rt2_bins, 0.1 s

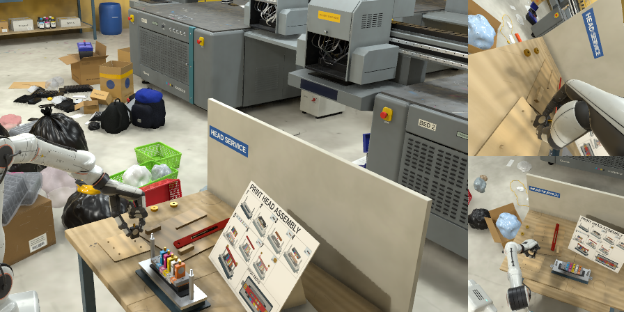R 520 280 57, 12 -43 -89, 96 27 0, 10, tips 22 44 176, 22 89 177, 9 62 98, -14 57 88, -30 57 79. Base. Camera 229 -1426 1055, 33 86 -39, 94 -35 3

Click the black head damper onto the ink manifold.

0 129 121 142 128 128 128 255 128 128 128 128 128 128 128 128 127 128 128 127 128 128 127 128 128 128
